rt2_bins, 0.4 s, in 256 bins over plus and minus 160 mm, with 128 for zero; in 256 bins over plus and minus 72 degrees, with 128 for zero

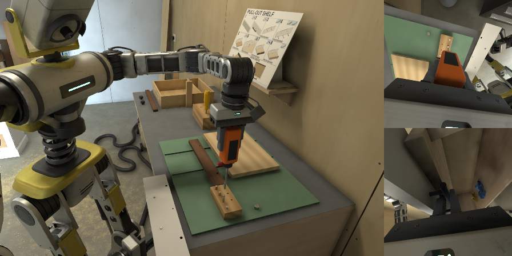R 354 -26 791, 36 93 -1, 0 0 -100, 11. L 509 107 1073, 0 0 -100, -78 -63 0, 42. Base. Camera 615 -460 1431, -32 82 -48, 93 37 2

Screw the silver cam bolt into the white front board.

0 128 128 128 128 128 128 255 128 128 112 128 128 128 181 128 128 128
